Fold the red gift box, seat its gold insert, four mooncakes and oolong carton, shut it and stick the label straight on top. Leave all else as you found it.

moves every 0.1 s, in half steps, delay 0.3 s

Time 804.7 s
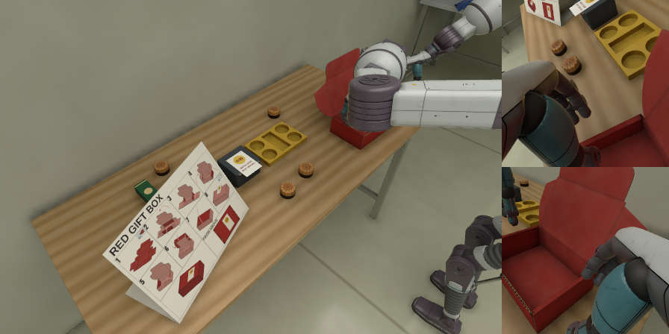C546 R652696548478590463406491534070t521513653i530603655m506604655e780583569 L594695502506599514574486566046t522475653i530409654m506409654e571615411

R577464513517526492500e621552461 L467496493499538504500t500502500i500499500m500499500
R575472513517526492500 L465506490499540502500t500504500i500496500m500496500
R569474513517524492500 L461510491499540502500t500501500i500499500m500499500
R567472513517524490500 L458508494499540502500t500504500i500496500m500496500
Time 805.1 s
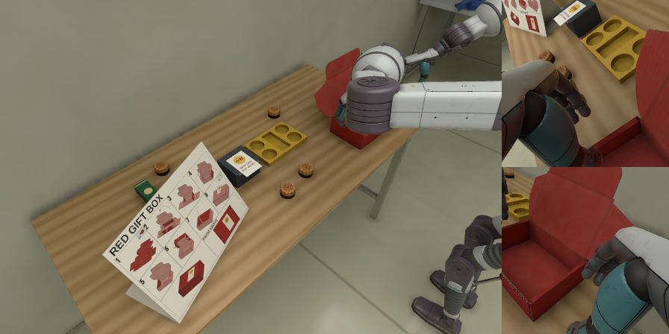C546 R661693550479593471410493543070t521513653i530603655m506604655e799594565 L589696501507599513584487552050t521477653i530406654m506406654e569613406

R568474511515524490500 L462506494499538502500t500501500i500499500m500499500e491482458
R548484507510516493500 L465506492501538502500t500505500i500496500m500496500e492482454
L465504492501538502500t500501500i500499500m500499500
L462506494501540502500t500504500i500496500m500496500
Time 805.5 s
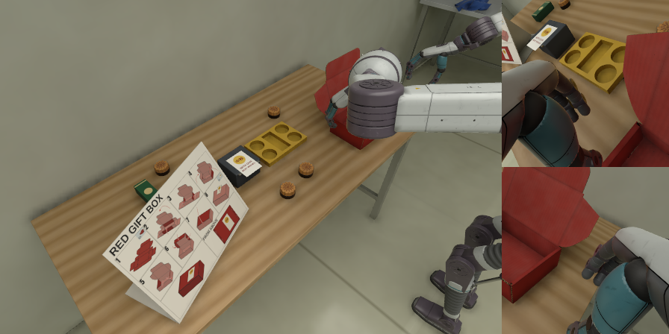C546 R676687553480597486419491558070t521513653i530603655m506604655e818598557 L582697500509599509596489527056t521480653i530404654m506403654e567611398

L462508494499540502500t500501500i500499500m500499500
L462506494499538502500t500504500i500496500m500496500
L463504492501538502500t500501500i500499500m500499500e497486458
L465506492501538502500t500504500i500496500m500496500
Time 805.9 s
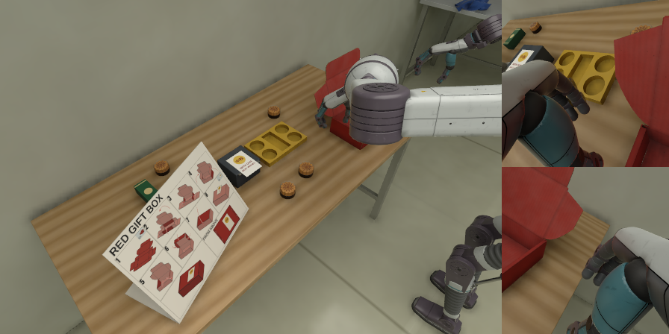C546 R683685554482598492423491563070t521513653i530603655m506604655e823599555 L575698498510599506600490499062t521483653i530401654m506400654e566608389

L465506492501540502500t500501500i500499500m500499500
R500500500 L463506492499540502500t500504500i500496500m500497500
L461506491499538502500t500501500i500499500m500499500
L462504494501538502500t501504500i500496500m500496500e502490465
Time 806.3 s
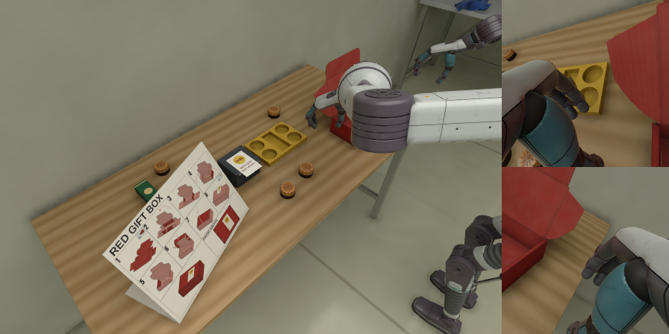C546 R683685554482598492423491563070t521513653i530603655m506604655e823599555 L567700497509600502596492472068t521486653i530398654m506397654e565606381

L465506492502538501500t501501500i500499500m500499500e501488467
L467506493502538501500t500504500i500497500m500497500
L465508492502538501500t500501500i500499500m500499500
L462504494504540501500t500504500i500496500m500496500
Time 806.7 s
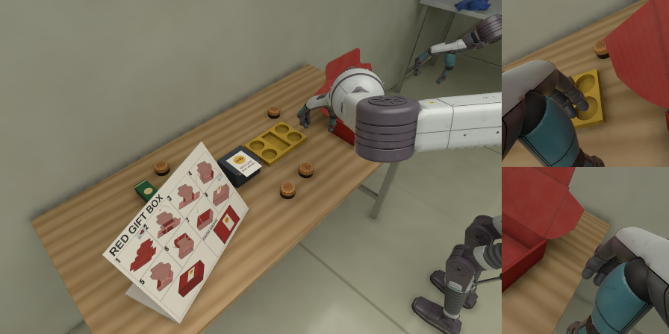C546 R683685554482598492423491563070t521513653i530603655m506604655e823599555 L560701495508600499584493446074t521489653i530395654m506394654e565604373

L463506492504540501500t500501500i500499500m500499500
L463508490504538501500t500504500i500497500m500497500e502488486
L465506492504538501500t500501500i500499500m500499500
L465504492502538501500t500504500i500496500m500496500
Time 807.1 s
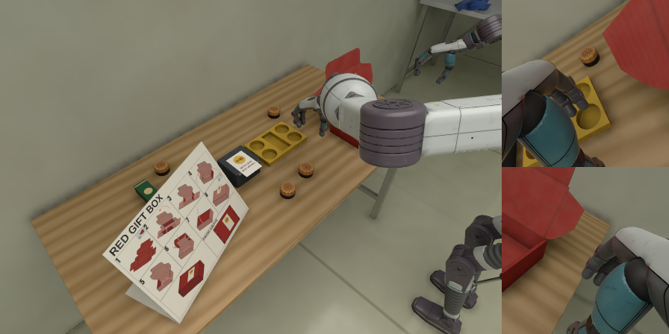C546 R683685555482598492423491563070t521513653i530603655m506604655e823599555 L552702494506600498563494422081t521493653i530391654m506391654e565603367

L465508492502538501500t500501500i500499500m500499500
L462506494502538501500t500504500i500497500m500496500
L463506492504538501500t500501500i500499500m500499500
L463506492504540501500t500504500i500496500m500496500
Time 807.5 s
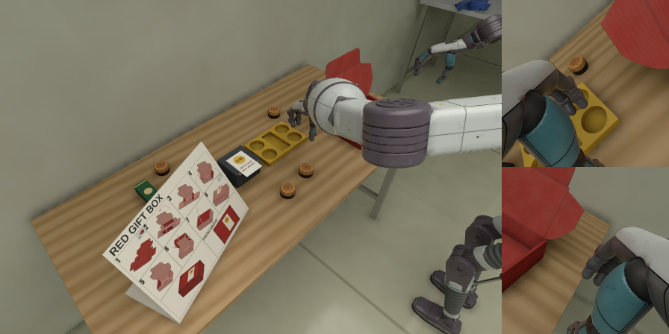C546 R683685554482598492423491563070t521513653i530603655m506604655e823598555 L545703492504600498543496410085t521495653i530389654m506389654e565600366

L463506492501540502500t500501500i500499500m500499500
L465506492501540502500t500504500i500496500m500496500
L465506492501540502500t500501500i500499500m500499500
L465508492502540501500t500504500i500496500m500496500
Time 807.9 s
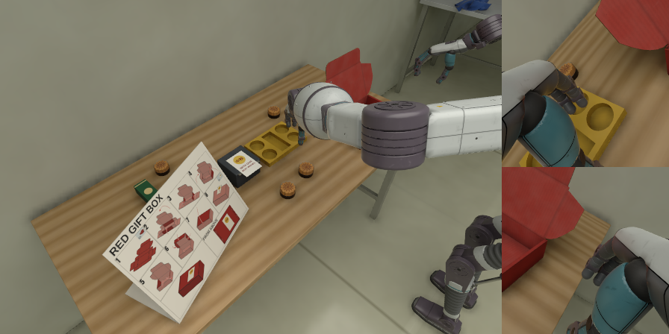C546 R683685555482598492423491563070t521513653i530603655m506604655e823598555 L538704491503600499516498401091t521498653i530386655m506386654e566603366

L465508492502538501500t500501500i500499500m500499500
L465508492501538502500t500504500i500496500m500496500e501526534
L465506492501538502500t500507500i500494500m500494500e502520538
L476504495501526502500t500509499i500492500m500491500
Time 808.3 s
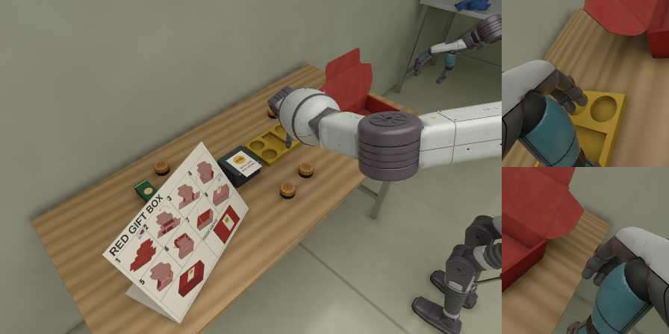C546 R683685554482598492423491563070t521513653i530603655m506604655e823598555 L530705489501600499488499401098t521501653i530383655m506383654e566612368

L490502499500510500500t500508499i500494500m500491500
Li500495499
hold
hold
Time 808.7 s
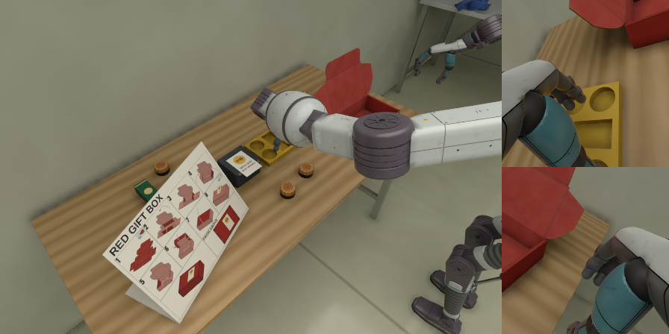C546 R683685555482598492423491563070t521513653i530603655m506604655e823599555 L524707488500600501463501407116t521510653i530373655m506374654e566617375

hold
hold
R501500502
hold
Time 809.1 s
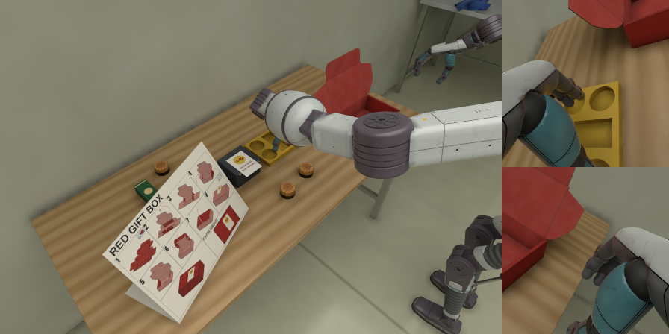C546 R683685554482598492423491563070t521513653i530603655m506604655e823599555 L524707488500600500464500407119t521513652i530370654m506370654e566617375

hold
hold
L491508524
L483516547
L482524557
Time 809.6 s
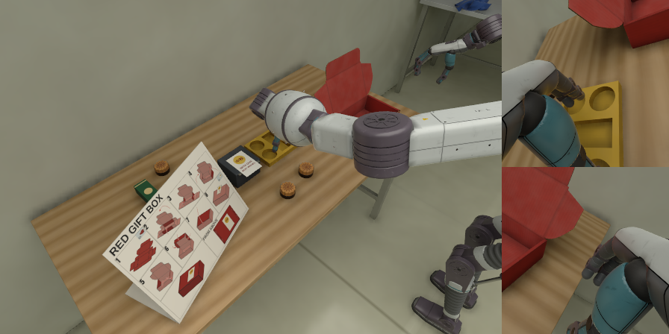C546 R683685555482598492423491563070t521513653i530603655m506604655e823599555 L524707488500600500464500407119t521513652i530370654m506370654e566617375

L485528548
L489528530
L494532515499500502500
L497534503e505512520
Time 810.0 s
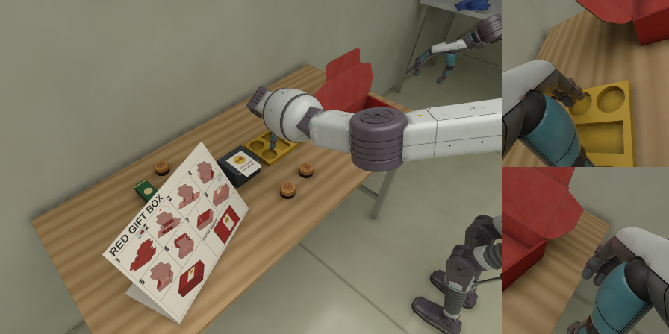C546 R683685555482598492423491563070t521513653i530603655m506604655e823599555 L521709495501600500463501407119t521514652i530370654m506370654e567620385

L499536502
L498534499
L500530500t500498501i500503501m500502500
L502520501
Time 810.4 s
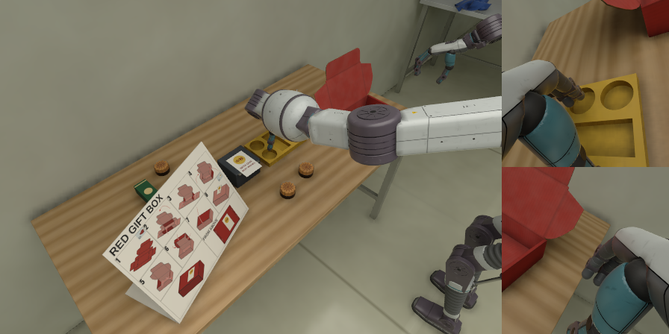C546 R683685555482598492423491563070t521513653i530603655m506604655e823599555 L519716499501600500463500407119t521514652i530370654m506370654e569625392

L500510500m500502500
hold
hold
Lt500498500i500501500m500502500
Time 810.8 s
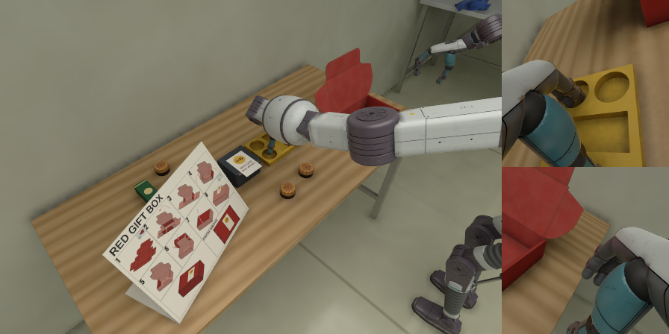C546 R683685555482598492423491563070t521513653i530603655m506604655e823599555 L519722500500600500463500407119t521512652i530372654m506371654e570628394

Lt500496501m500501500
Lt500491502i499504501m500503500
Lt500497500i500502500m500503500
Lt500498500i500502500m500501500
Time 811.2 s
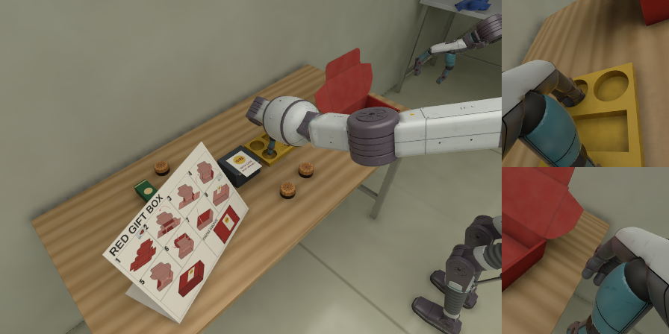C546 R683685555482598492423491563070t521513653i530603655m506604655e823599555 L519722499500600500463500407115t521509653i530374655m506373654e570628394

Lt500492501i500506501m500503500
Lt500500499i500501500m500504501
Lt500501500m500501500
Lt500495500i500503500m500503500
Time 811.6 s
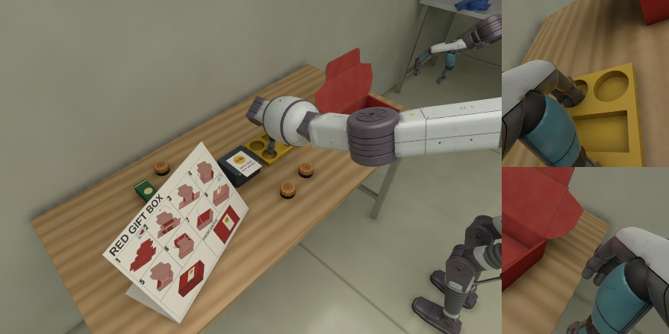C546 R683685555482598492423491563070t521513653i530603655m506604655e823599555 L519722499500600500463500407108t521505654i530377655m506375654e570628394

Lt501484502i500510501m500506500
Lt501481501i500512501m500507500
Lt500489501i500506501
Lt499490500i500505500m500509500
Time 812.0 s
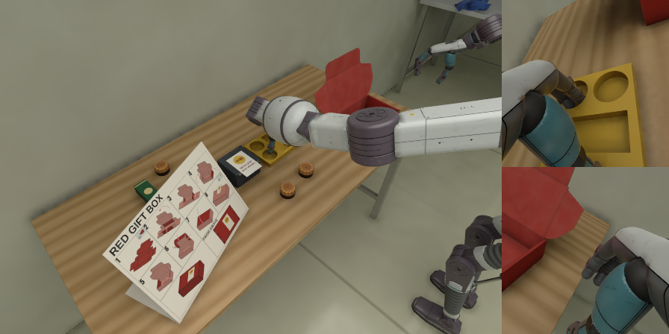C546 R683685555482598492423491563070t521513653i530603655m506604655e823599555 L519722499500600500463500407100t521500654i530381655m506378654e570628394

Lt499488500i500506500
Lt499487500i500506500m500510500
Lt500485500i500506500m500510500
hold
Li501506500m500510500
Li501507500m500511500
Lt499484499
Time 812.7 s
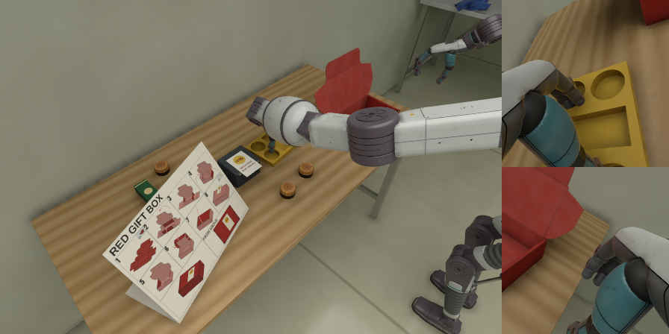C546 R683685555482598492423491563070t521513653i530603655m506604655e823599555 L519722499500600500463500407090t522495654i529388655m506380654e570628394

hold
hold
Lt499482500i501508500m500512500
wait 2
L500486500
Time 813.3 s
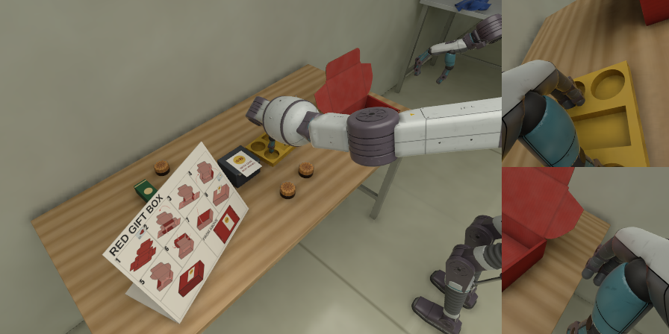C546 R683685555482598492423491563070t521513653i530603655m506604655e823599555 L519722499500600500463500407090t522495654i529389655m506381654e570628394

L500470500
L500450500
L502436501e488460482
L500418500e488450478
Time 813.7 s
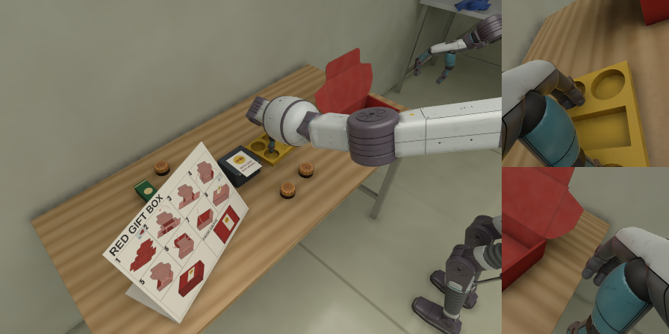C546 R683685555482598492423491563070t521513653i530603655m506604655e823599555 L519722499500600500463500407090t522496654i530390655m506381654e570628394

L499410502e488450478
L500438500e494468486
L500476500
hold
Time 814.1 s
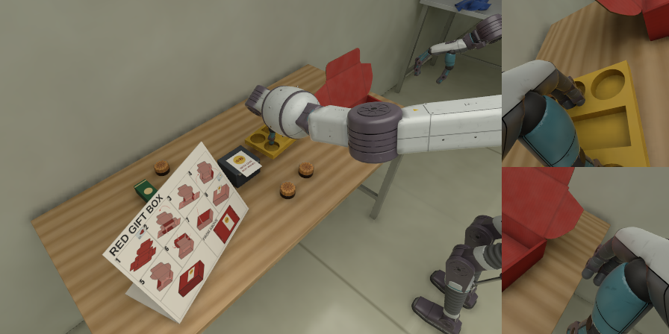C546 R683685555482598492423491563070t521513653i530603655m506604655e823599555 L519706499499600500463500407090t522496654i530390655m506381654e567618389

hold
hold
hold
hold
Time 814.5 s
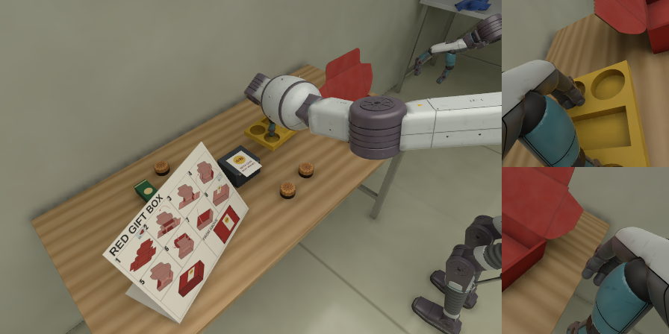C546 R683685555482598492423491563070t521513653i530603655m506604655e823599555 L519701499500600500463500407090t522496654i530390655m506381654e567616388

L502498501
hold
hold
hold
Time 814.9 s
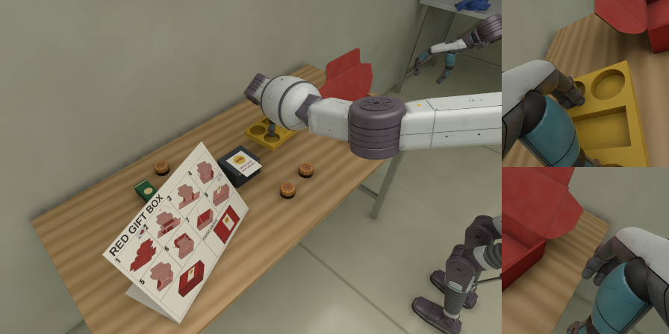C546 R683685555482598492423491563070t521513653i530603655m506604655e823599555 L519701500500600500463500407090t522496654i530390655m506381654e567616388

L529492464t498481500
L557484431500502500500
L572478408502504501500e496468374
L575476411
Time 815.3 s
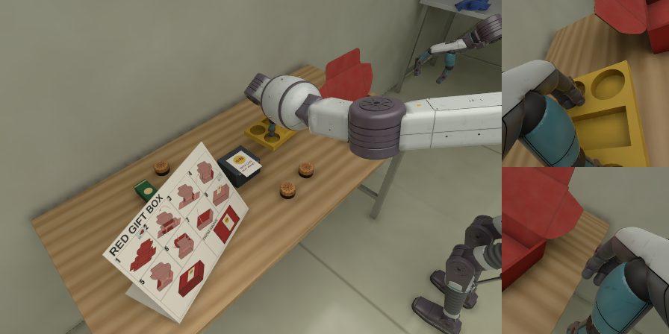C546 R683685555482598492423491563070t521513653i530603655m506604655e823599555 L520701499500600500463500407090t522496654i530390655m506381654e567616388

L580480423501504498500
L584484438
L594486460499504498500e511478432
L602486477501504498500e511478447
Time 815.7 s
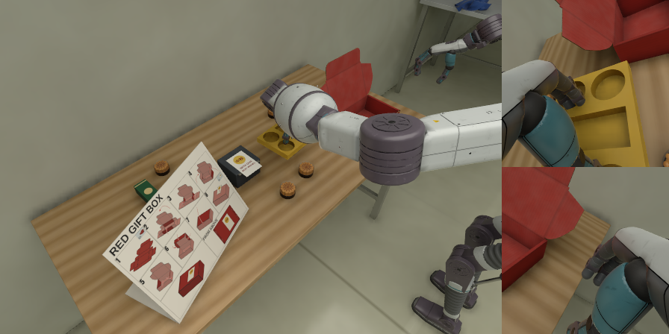C546 R683685554482598492423491563070t521513653i530603655m506604655e823599554 L536697480499600501461500408090t521495653i530390655m506381654e567610360

L608488491501504498500e508484465
L609488504501504498500e505490481
L606492524e498494506
L598490542500504500500e493492525
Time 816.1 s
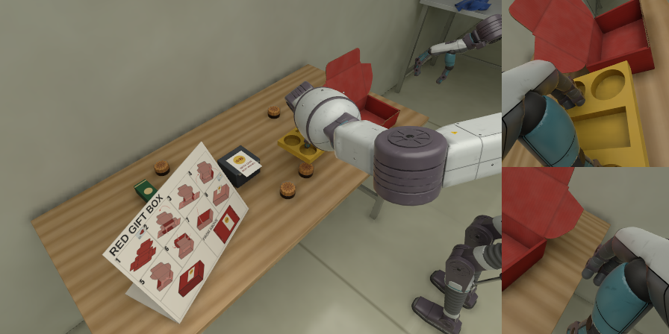C546 R683685555482598492423491563070t521513653i530603655m506604655e823599554 L554694475499600501459500409090t521495653i530390655m506381654e568607350

L591492559t500481500m499512500e488494551
L587490568501504498500e486494563
L585490574501504498500e486494571
L585492574e487494575
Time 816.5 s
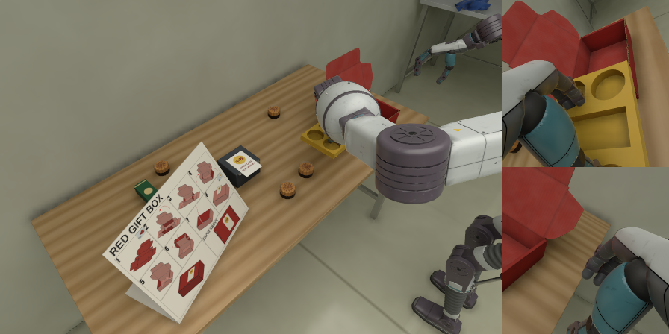C546 R683685555482598492423491563070t521513653i530603655m506604655e823599555 L575692480499600500457500410090t521495653i530390655m506381654e568604350

L585490574502504501500e490494580
L588490573e493494583
L585490576502504501500e496494588
L585490576e499494591
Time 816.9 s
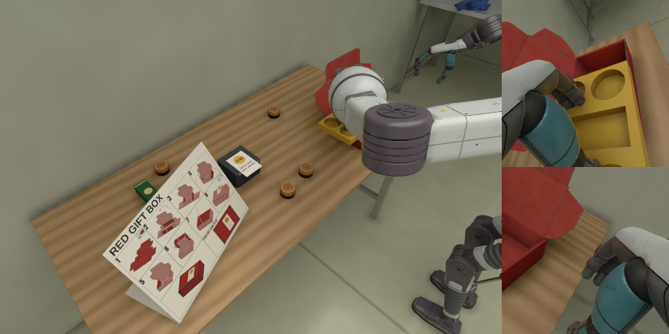C546 R683685555483598492423491563070t521513653i530603655m506604655e823599555 L592691495499600500456500410089t521495654i530390655m506381654e566603364

L585492576500504500500e503496594
L577490572e506496589
L550494545e505498555
L518496518e503498519
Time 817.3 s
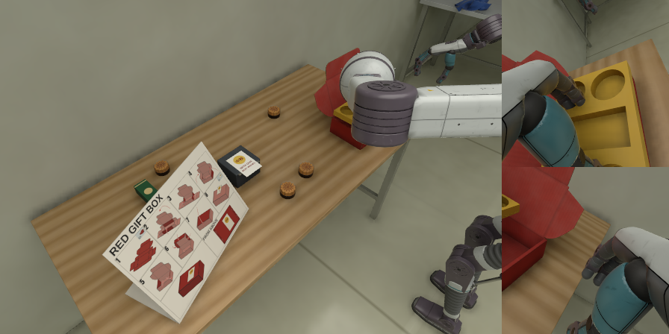C546 R683685555483598492423491563070t521513653i530603655m506604655e823599555 L610689510499600500454500411089t521495654i530390655m506381654e565602382

L501500498502502499500e501500498
Le499502496
hold
L499502504501498498500
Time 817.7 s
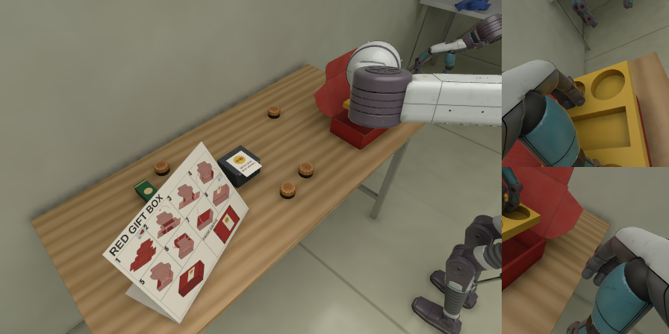C546 R683685555482598492423491563070t521513653i530603655m506604655e823599555 L619688519499600500452499412089t521495654i530390655m506381654e566601395

L494506515497498487500
R500500500 L487514523493498473500
L485524525494500469500
L486530521496500476500
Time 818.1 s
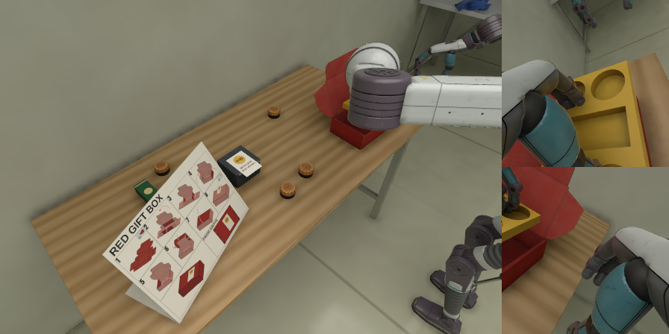C546 R683685555482598492423491563070t521513653i530603655m506604655e823599555 L618688519502600500452501412089t521495654i530390655m506381654e566602395

L490540514498500485500
L492542508e506530510
L491538504
L487528503
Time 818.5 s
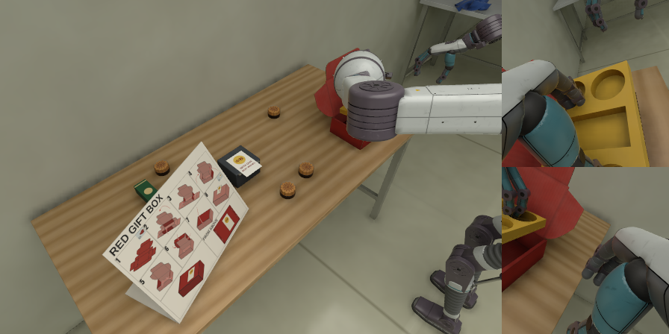C546 R683685555483598492423491563070t521513653i530603655m506604655e823599555 L616693523519598497453506412089t521495654i530390655m506381654e567611397

L483518501
L479510500
L481506501501500504500
L487508501502500507500
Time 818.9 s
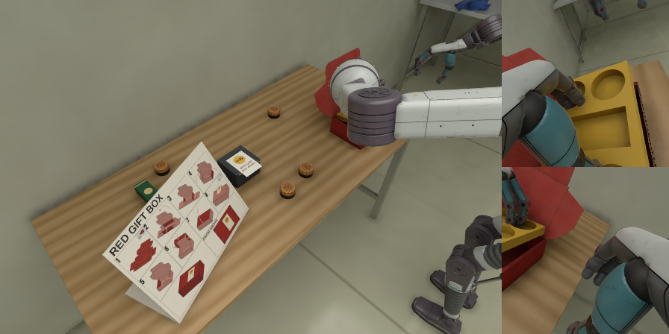C546 R683685555482598492423491563070t521513653i530603655m506604655e823599555 L614700524520598496453507412089t521495654i530390655m506381654e568616398

L496512501503500511500
L502518499504500516500
L507520498503500518500
L509520496505500518500e499476512
